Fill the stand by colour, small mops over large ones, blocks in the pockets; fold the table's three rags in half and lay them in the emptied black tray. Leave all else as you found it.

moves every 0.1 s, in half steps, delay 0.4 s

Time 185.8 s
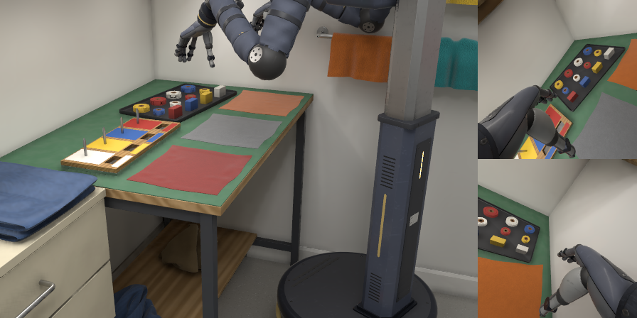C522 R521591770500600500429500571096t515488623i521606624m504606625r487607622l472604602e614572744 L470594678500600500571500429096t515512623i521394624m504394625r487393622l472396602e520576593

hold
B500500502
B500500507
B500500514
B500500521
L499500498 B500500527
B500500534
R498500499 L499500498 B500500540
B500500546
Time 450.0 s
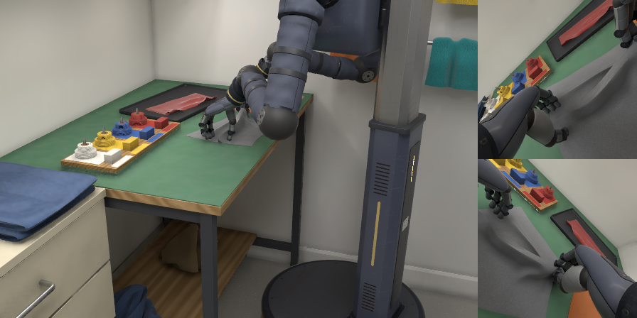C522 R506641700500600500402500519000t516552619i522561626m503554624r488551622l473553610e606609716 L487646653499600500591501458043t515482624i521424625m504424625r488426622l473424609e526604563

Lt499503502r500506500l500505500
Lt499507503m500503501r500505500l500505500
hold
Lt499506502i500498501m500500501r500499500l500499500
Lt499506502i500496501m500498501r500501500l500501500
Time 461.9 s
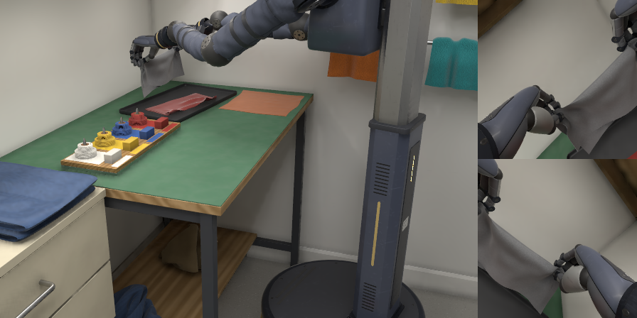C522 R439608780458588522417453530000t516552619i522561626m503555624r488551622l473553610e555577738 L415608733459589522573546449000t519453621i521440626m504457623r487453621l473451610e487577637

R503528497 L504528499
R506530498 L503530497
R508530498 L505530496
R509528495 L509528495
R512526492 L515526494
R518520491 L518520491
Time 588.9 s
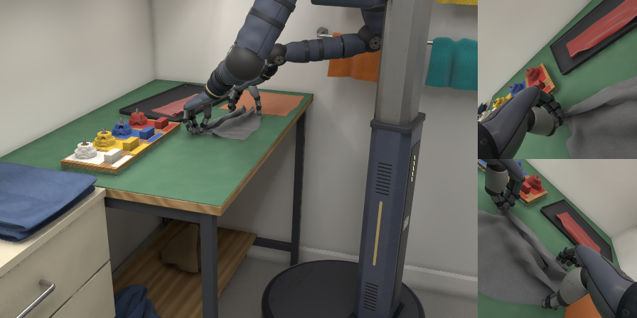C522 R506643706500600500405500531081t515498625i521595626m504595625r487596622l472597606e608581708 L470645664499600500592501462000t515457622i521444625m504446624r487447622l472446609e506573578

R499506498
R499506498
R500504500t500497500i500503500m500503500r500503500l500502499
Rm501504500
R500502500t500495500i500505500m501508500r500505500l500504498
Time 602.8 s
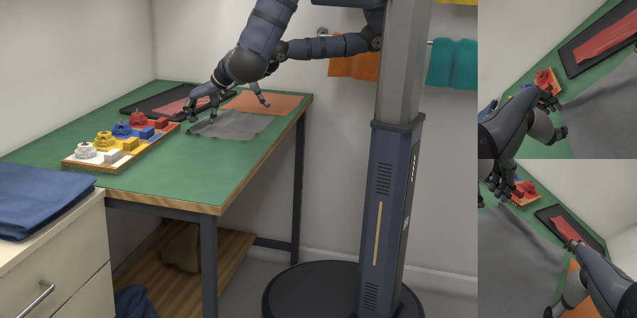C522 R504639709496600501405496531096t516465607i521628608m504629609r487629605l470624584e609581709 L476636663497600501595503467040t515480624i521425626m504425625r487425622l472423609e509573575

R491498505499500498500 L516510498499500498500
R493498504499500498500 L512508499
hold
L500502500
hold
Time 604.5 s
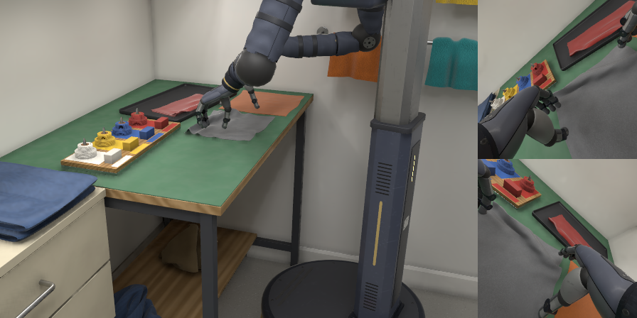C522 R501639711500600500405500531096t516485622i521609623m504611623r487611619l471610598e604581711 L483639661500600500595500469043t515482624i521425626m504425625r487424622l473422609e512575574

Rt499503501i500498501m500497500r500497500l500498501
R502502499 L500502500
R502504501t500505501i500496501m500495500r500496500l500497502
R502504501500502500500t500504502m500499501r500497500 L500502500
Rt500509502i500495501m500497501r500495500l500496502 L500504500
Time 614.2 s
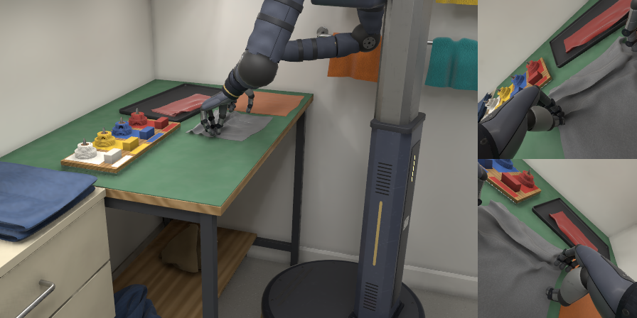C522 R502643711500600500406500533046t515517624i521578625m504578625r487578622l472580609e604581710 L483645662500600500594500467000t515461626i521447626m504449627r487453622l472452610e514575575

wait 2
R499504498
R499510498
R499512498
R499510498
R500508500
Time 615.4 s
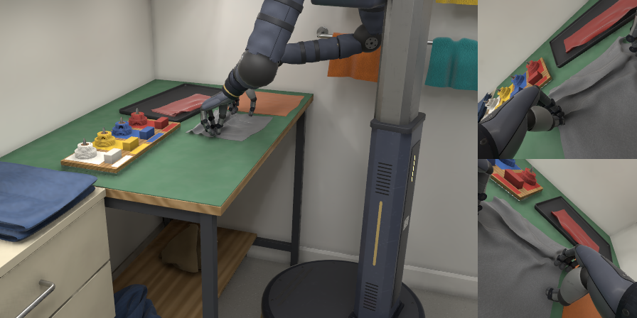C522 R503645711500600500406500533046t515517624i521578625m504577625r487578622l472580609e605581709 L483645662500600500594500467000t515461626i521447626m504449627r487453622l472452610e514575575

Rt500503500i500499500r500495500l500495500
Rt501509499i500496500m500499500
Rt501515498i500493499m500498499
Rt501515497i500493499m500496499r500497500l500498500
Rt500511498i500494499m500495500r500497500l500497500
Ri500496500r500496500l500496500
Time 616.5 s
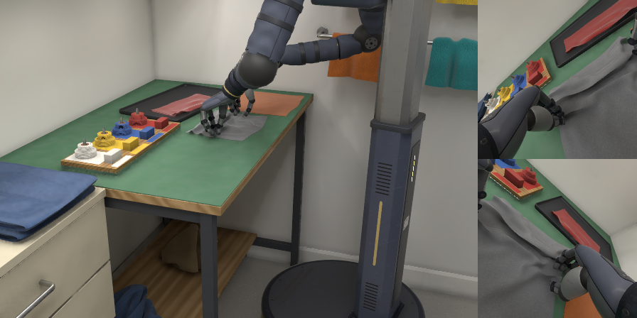C522 R503646711500600500406500533021t516534622i521568624m504573625r488570622l472572609e605581709 L483645662500600500594500467000t515461626i521447626m504449627r487453622l472452610e514575575

Rt500502500m500496500r500497500l500497500
Rt500504499i500497499
Rt500504499i500497500m500496500r500498500l500498500
Rr500498500l500498500
Rt500503500i500497500m500497500
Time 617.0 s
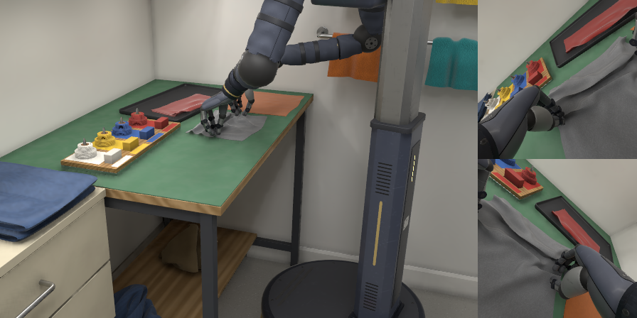C522 R503646710500600500406500533012t516538621i521563624m504568624r488564622l472566609e605581709 L483645662500600500594500467000t515461626i521447626m504449627r487453622l472452610e514575575

Rt500502500m500497500r500498500l500498500
R500500500t500500501r500498500l500498500
Rt500497501i500500501r500497500l500497500
R500498500t499496502i500501501
R500496500t499495502r500498500l500498500
R500496500i500501500
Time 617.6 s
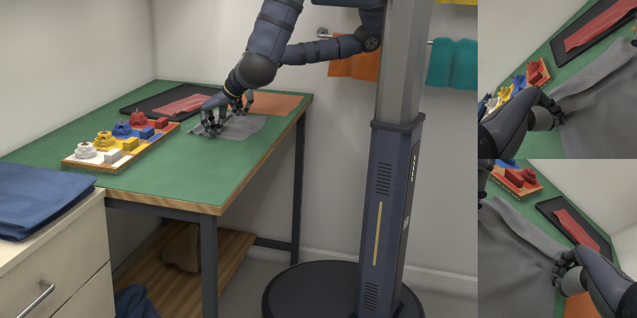C522 R503646710500600500406500533003t516543621i521559624m504563624r488561622l472563609e605581709 L483645662500600500594500467000t515461626i521447626m504449627r487453622l472452610e514575575

Rt500497501m500500501r500498500l500499500
hold
Rt500498501
Ri500501501l500499500
hold
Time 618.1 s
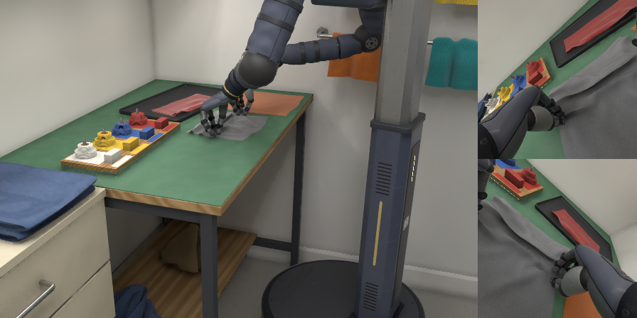C522 R503646710500600500406500533007t515539623i521559625m504562624r488558622l472559609e605581709 L483645662500600500594500467000t515461626i521447626m504449627r487453622l472452610e514575575

Rm500499500
R500496500t500499500
R500492500t500496500i500502500m500501500r500504500l500504500
R504492499t500491500i500506500m500506500r500509500l500510500
R505494496t500490500i500507500m500507500r500512500l500510500
R505494496l500509500
R505496496t500494500i500505500m500505500r500507500l500507500
R505500496t500494500i500506500m500506500r500506500l500507500
R507502496t500495500m500506500r500505500l501506500
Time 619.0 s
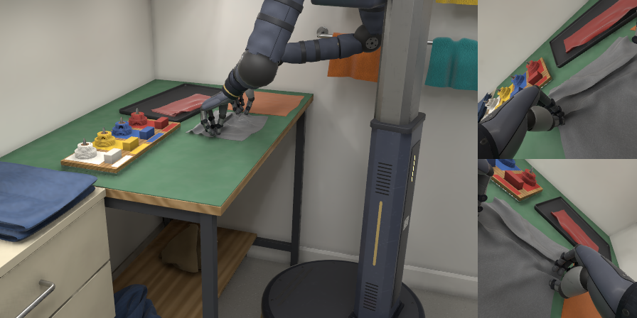C522 R504644710500600500406500533016t515532624i521563625m504563625r488560622l472562609e606581709 L483645662500600500594500467000t515461626i521447626m504449627r487453622l472452610e514575575

R506502498t500494500i500506500m500506500r500506500l501506500
R504502499l500504500
R504506499t500495500i500504500m500504500r500504500l500504500
R504508499t500497500
R502508499
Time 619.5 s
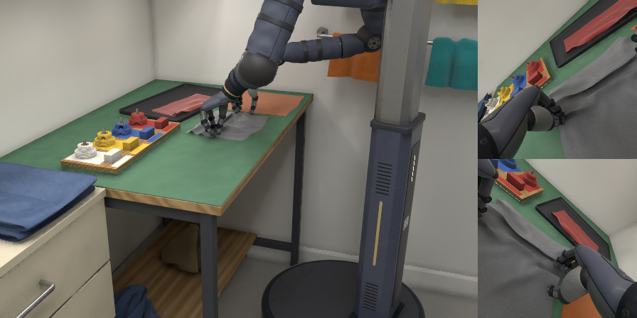C522 R505644709500600500406500533036t515521624i521573626m504573625r488573622l472575609e607581708 L483645662500600500594500467000t515461626i521447626m504449627r487453622l472452610e514575575

R500508500
R500508500
R500506500
R502504499t500498500i500503500m500503500r500503500l500502500
Rt500498500
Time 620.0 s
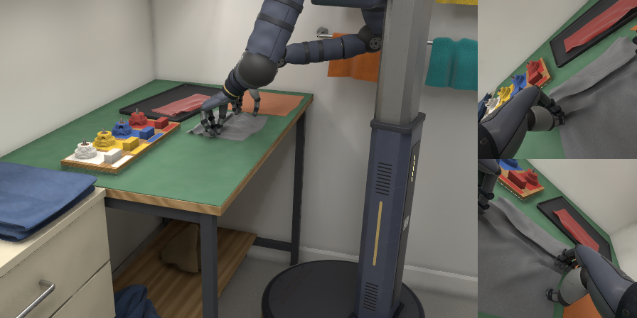C522 R506645709500600500406500533047t515515624i521578626m504578625r487578622l473581610e608581708 L483645662500600500594500467000t515461626i521447626m504449627r487453622l472452610e514575575

R504504499t500495500i500506500m501506500r500504500l500504500
R506504498t500494500
R506504498t501491500i500506499m501507500r500504500l500504500
R506504498t501492500i500503500m500506500
R508504498t501491500i500503500m500508500r500504500l500503499
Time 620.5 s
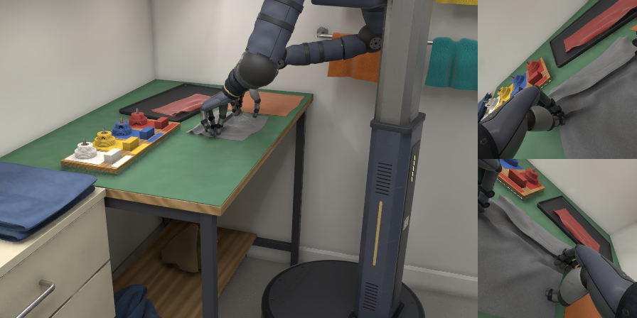C522 R506646709500600500406500533049t515515624i521580625m504579625r487580622l473583610e608581708 L483645662500600500594500467000t515461626i521447626m504449627r487453622l472452610e514575575

R508504498
R506504498t500493500i500503500m500508501r500504500l500503499
R506504498l501501500
R506504498t500493499i500504500m499508500r500505500l501502500
R506504498m499507500l500502499
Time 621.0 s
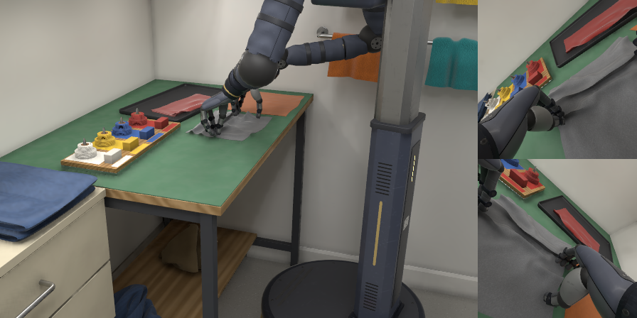C522 R508646708500600500406500533065t515506624i521587625m504587625r487586622l472588609e609581707 L483645662500600500594500467000t515461626i521447626m504449627r487453622l472452610e514575575

R506504498t500495499i500504500m500508500r500504500l499505498
Rt500501501
R504504501t500501501i500504500m500508500r500504500l499506497
R506504500
Rm500504500
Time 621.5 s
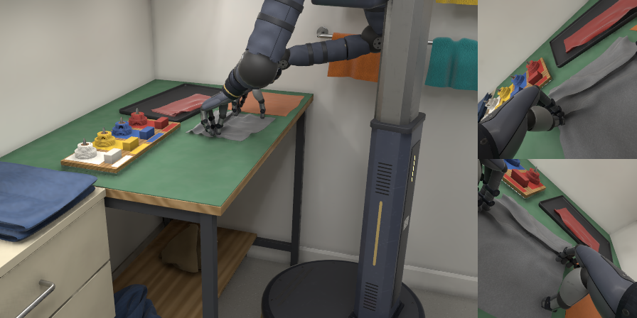C522 R509646708499600500406499533080t515497624i521591625m504594625r487592622l473591609e611581707 L483645662500600500594500467000t515461626i521447626m504449627r487453622l472452610e514575575

R504504499t499500500m500501501
R504502499t499503500i500498500m500500501r500496499l500501500 L498500501
R504502501501500502500t500508501i500496501m500497501
R504500501501500504500t500512501i500493501m500495500 L500500500
R504500499502500506500m500494500
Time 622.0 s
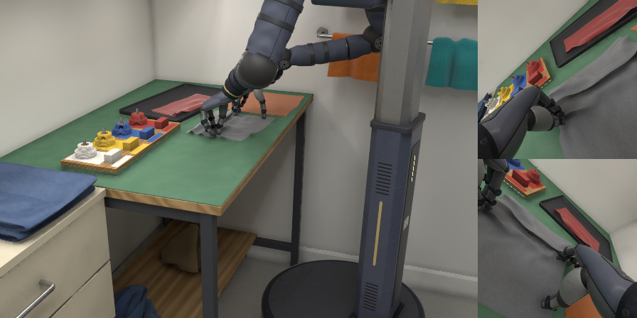C522 R510646708499600500406499533086t516498625i521596625m504601625r487596622l473593608e612581707 L483645662500600500594500467000t515461626i521447626m504449627r487453622l472452610e514575575

R504500499502500508500r500499500l500499500 L504500499
R506500498t500504500r500498500l500498501 L504500499
R508502498501500504500t500502500i500501500l500498501 L506500498
R508502498502500506500t500490499i500507499r500505500l500504499 L510500497e497498497
R512502497t500487499 L512500497
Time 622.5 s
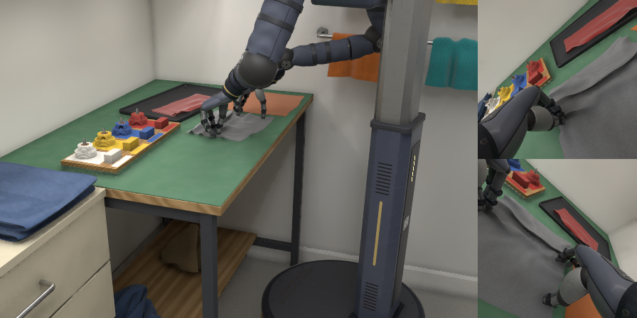C522 R511646707497600501406497533074t515504625i521590626m504597625r487592621l473594607e614581706 L483645662500600500594500467000t515461626i521447626m504449627r487453622l472452610e514575575

R515502496t500486498 L512500497
R515502496t500490498 L513500494
R515502496t501493499e514496504 L515500494
R513502496t501497499 L513500496
R512502497 L512500497
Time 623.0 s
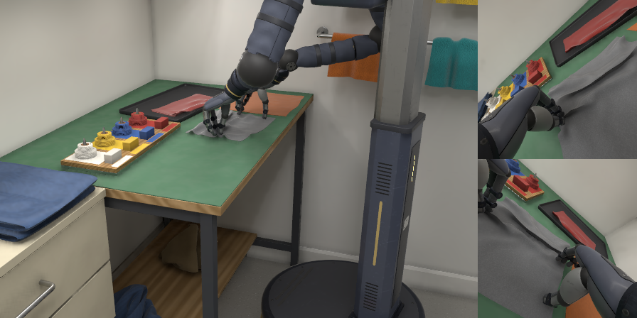C522 R513645707493600502406493533081t515499625i521595626m504596625r487596621l473595607e618581705 L485644661500600500594500467000t515461626i521447626m504449627r487453622l472452610e514575574

R510500497t500501500 L510500497
R508500498t500501500 L506500498
R506500498t500502501 L504500499
Rt500502501
Rt500502501
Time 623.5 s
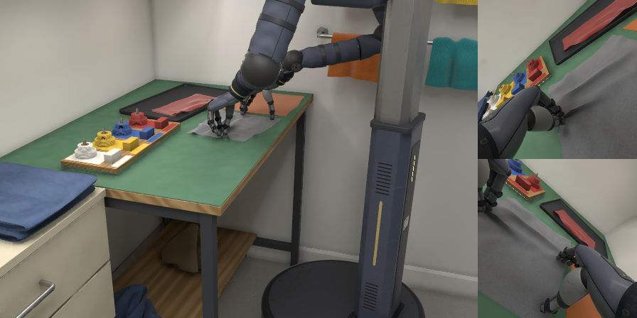C522 R516646706493600502406493533088t515493623i521596625m504596625r487596621l473595607e621580705 L489644660500600500594500467000t515461626i521447626m504449627r487453622l472452610e515575573

hold
Rt499502500
Ri500499500r500495500l500497501 Lt501480493i499512495m500507496l500499500
R498498501t500507501i500496501m500498500r500494500 Lt501489496i500505498m500502497r500495500l499495500
R498494501499500498500t500502500i500499500m500499500r500497500l499500500 Lt500499498i501497500m500496498r500492500l500492500
R498492501t500506501i500497500m500498500r500498500l499501500 L500498500t500506498i501490500m501490499r500491500l500488500
R498492501t500499500i500501500m500499500l499502499 L500494500t500504499i500496499m501494499r500493500l500494500
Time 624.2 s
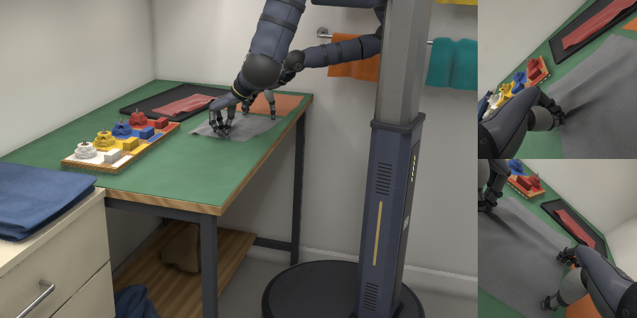C522 R518645705493600502406493533085t515496624i521596625m504596625r487596621l473595607e622580705 L489644659500600500594500467000t515461626i521447626m504449627r487453622l472452610e516576572

R498490501499500498500t500505500i500498500m500498500r500498500l499500500 L499488498t500509500i500493499m501492500r500491500l500494500
R495490504t500498500i499500500m500500499l500501500 L501484498m500496500l500494500
R491492505499500498500t500503500i500497500m500499500r500503500l500505498 L503486497t500507500i500493500m500494500r500492500l500492500
R489494505t500501499i500497499m500495500r500500501l500502499 L503488497t500506500i500494500m500495500r500494500l500492500
R487496504499500498500t500501499r500499500 L503490497t500506500i500495500m500494500r500494500l500493500
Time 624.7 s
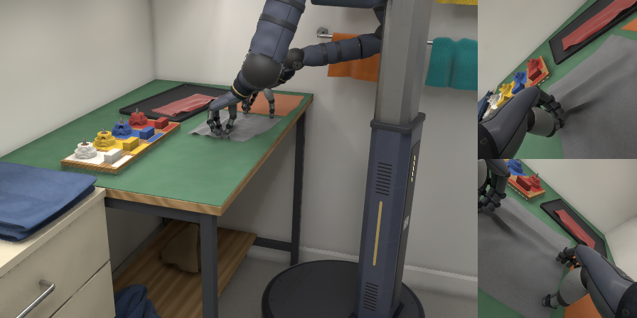C522 R517644705494600502406494533077t515501625i521593626m504594625r487591621l473591609e621580705 L489644659500600500594500467008t515464624i521440626m504441625r487443622l472440610e516575572

R487498504499500496500t500502499i500496500m500495500r500495500l500495501 L506494498t500506500i500495500m500494500r500495500l500494500
R485498504t500505500i500496500m500496500r500495500l500496501 L508498498t500505500i500496500m500495500r500496500l500495500
R483498507499500498500t500506500i500494500m500495500r500495500l500494501 L508500498t500506500i500494500m500494500r501494500l500494500
R485500506t500506500m500495500r500495500 L506502498m500496500
R485500506499500498500t500505500i500495500m500495500r500495500l500495500 L506506498t500506500i500494500m500495500r500494500l500495500
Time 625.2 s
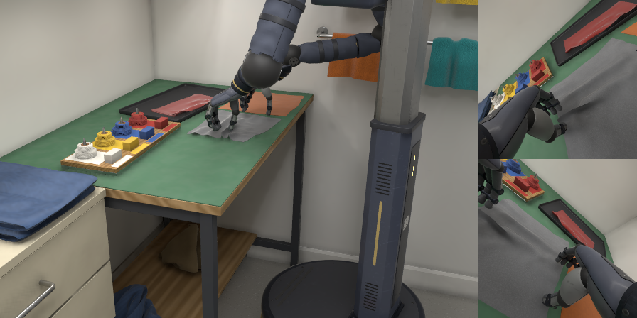C522 R515642707496600501406496533071t515503624i521589625m504589625r487590621l473591608e618580707 L490640659500600500594500467028t515474624i521432625m504432625r487431622l472429610e516575571

R487500506t500505500m500495500r500496500 L506508498t500504500
R487498506499500498500t500505500i500495500m500495500r500495500l500496500 L504510499t500505500i500495500m500495500r500495500l501495500
R488500503t500504500 L500512500t500504500
R490500503t500504500i500496500m500496500r500496500l500497500 L500514500t500504500i500497500m500497500r500497500l500497499
R492498502t500502500i500499500m500499500l500498500 L500516500t500502500m500498500
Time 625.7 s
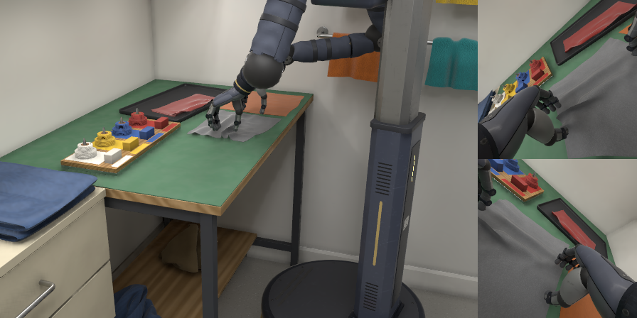C522 R510642708498600500406498533055t515511624i521581625m504582625r487582622l473583609e613581708 L492641658500600500594500467044t515483624i521424625m504424625r488423622l472421610e517575570

R493498504t500506500i500497500m500498500r500497500l500497500 L500514500l500499500
R495500504499500498500t499500500i500500501m500499500 L500512500
R494500502t500504500i500497500m500498500l500498500 L500510500
Rt500501500i500498500m500498500 L500506500
R498500501t500505499i500497499 L502504499t500502500i500497500m500497500r500498500l500498500
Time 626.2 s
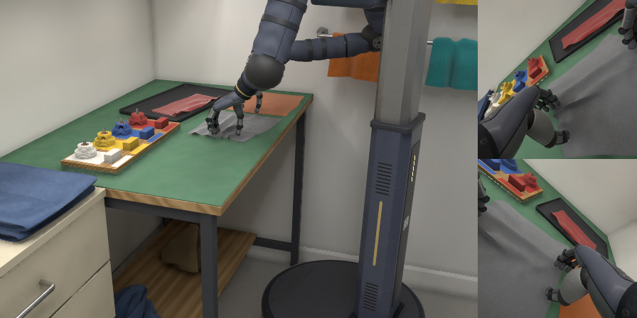C522 R508642709499600500406499533044t515517624i521576625m504576625r488576622l473579609e610581709 L492645658500600500594500467054t515488624i521419625m504419625r487418622l472416609e518576571

Rt499500500i501500500 L504504499
Rt500499500i500501500 L504504499499500498500t500505500i499495500m500494500r500496500l500496500
L504504499t501506500i499495500m500494500
L506504498t501508500i500493500m500492501r500495500
L505504496t500504500i500493500m500493501r500497500l500498499
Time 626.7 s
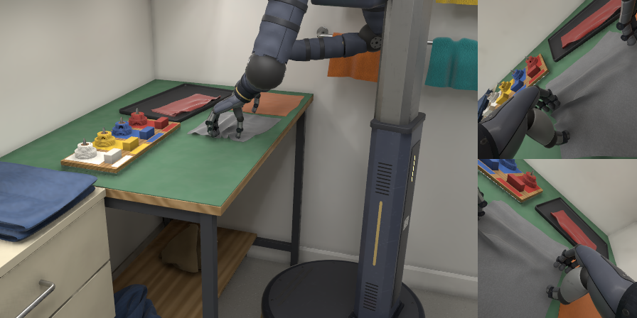C522 R507642709500600500406500533038t515521624i521573625m504574625r488575622l472576609e609581709 L492646658499600500594500467054t515488624i521419625m504419625r487418622l472415609e518576571

L503504497t500504500i500491500m500491501r500496500l500496499
L503506497t500502500i500495500
L503506497t500503500m500490500r500496500l500494498
L503504497i500501500
L503504497t500505500i500499500m501489500r500496500l500495498
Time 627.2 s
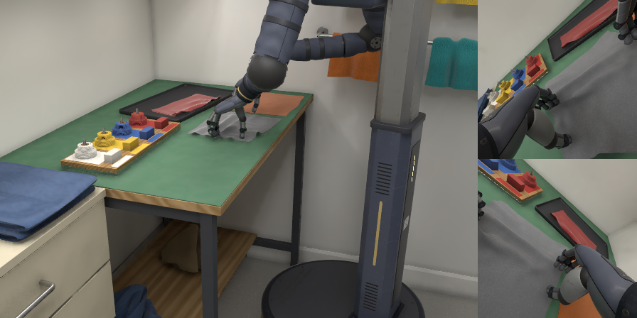C522 R507642709500600500406500533039t515520624i521574625m504574625r488575622l472576609e609581709 L494646658500600500594500467070t515495624i521410625m504412625r487412622l473411609e519576571

L503506497t500505500m501491500r500497500e494498500
L503504497t500507499i500496500m501490500r500495500l500497499
L503504497r500497500
L503504497t500507499i500496500m500492500r500496500l500497498
L503504497t500503500
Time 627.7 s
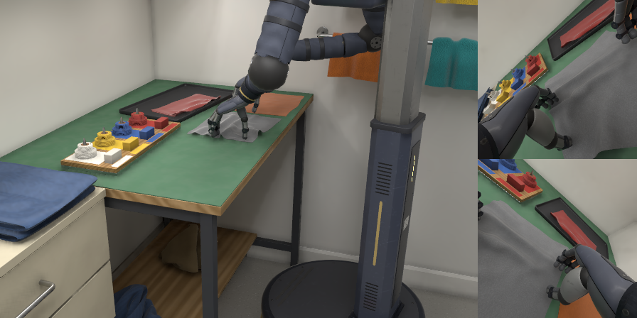C522 R507642709500600500406500533039t515520624i521574625m504574625r488575622l472576609e609581709 L495646657500600500594500467081t515500625i521406625m504403625r487406622l473404607e519576570

L503504497t500502500i500495500m499493500r500496500l499495498
L503504497t500500501
Lt500502500i500495499m499494500r500496500l499494497
L503504497m500496500
Li500499500m500498501
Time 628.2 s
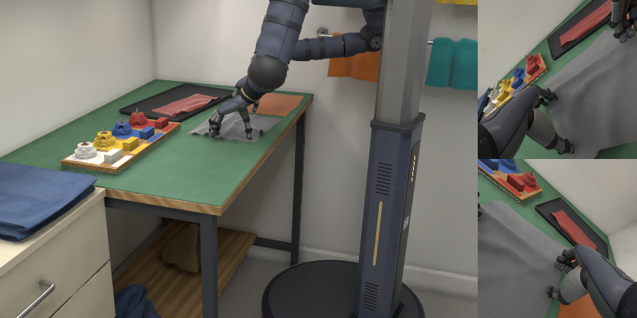C522 R507642709500600500406500533039t515520624i521574625m504574625r488575622l472576609e609581709 L496646657500600500594500467095t515508624i521401625m505396625r487401622l473404606e519576570

L501504498t500501500m500500501
L501504498500500500500i500501501m500502501
L503502497501500502500m500503500
L505500496501500504500m500505500
L508500498501500504500m500505500
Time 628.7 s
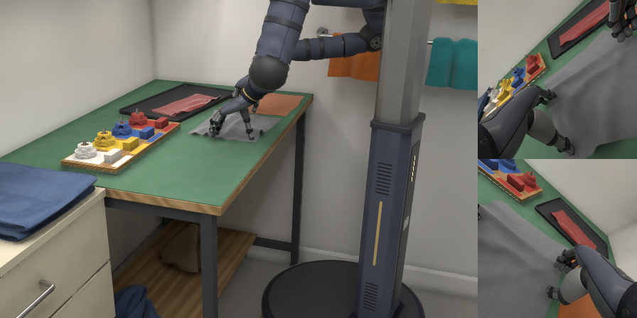C522 R507642710500600500406500533039t515520624i521574625m504574625r488575622l472576609e609581709 L497646656499600500594500467096t515510624i521395624m504390625r487396622l472397603e520576570

L510500497502500506500
L512500497502500506500
L511500495501500504500
L511500495501500504500
L509500495
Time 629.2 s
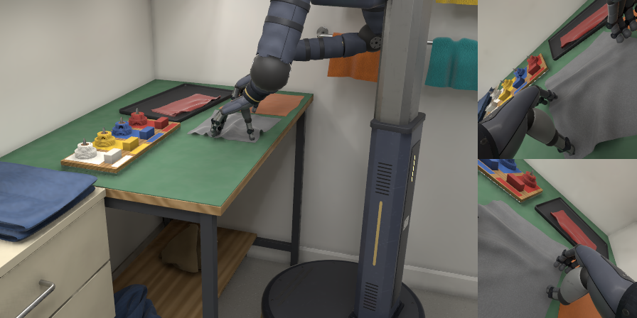C522 R507642710500600500406500533039t515520624i521574625m504574625r488575622l472576609e609581709 L498646656496600501594504467096t515509624i521398625m504395625r487396622l472397603e522576569

L510502497
Lt501502499
hold
Lt501503499
hold
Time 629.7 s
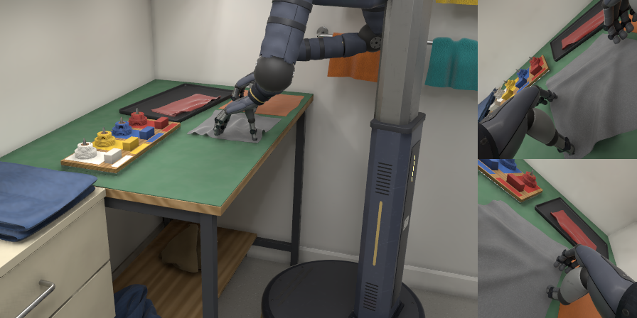C522 R507642710500600500406500533039t515520624i521574625m504574625r488575622l472576609e609581709 L500645655493600502594507467096t515509624i521398625m504396625r487396622l472397603e523576568

hold
L500498500500500500500
L500496500t500498501i500501500m500503500r500502500l500502501
L498492501500500500500t500491502m500501500r500505500l500504502
L498490501499500498500t500494501m500503500r500502500l500502501
L496490501i500499499m500504500r500503500l500501500
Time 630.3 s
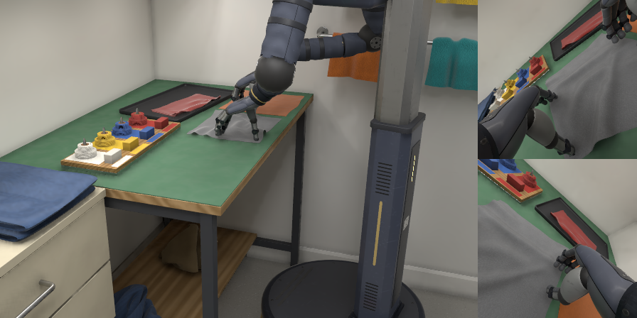C522 R507642710500600500406500533039t515520624i521574625m504574625r488575622l472576609e609581709 L501645655493600502594507467096t515510623i521398625m504396625r487396622l472397603e523576568

L494490502499500498500t500498500m500505500r500504500l500501501
L490492503499500496500m500505500
L487494504t500496500i501501498m500505500r500504500l500502501
L485494504499500498500t500496500i501503498m500505500r500504500l500502501
L485496506499500498500i500494498m500505500r500505500l500502501
